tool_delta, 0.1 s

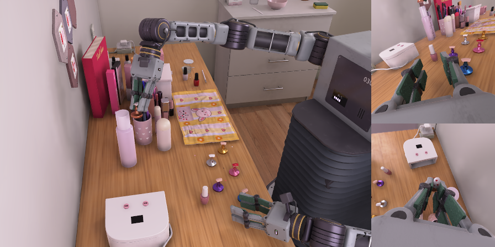R -138 552 823, -20 82 -54, -92 2 38, 12. L 164 743 587, -80 23 55, 56 0 83, 44. Camera 1520, 0 60 80, 100 -1 0

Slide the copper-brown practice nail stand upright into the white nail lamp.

R503470542505501496497 L500500500
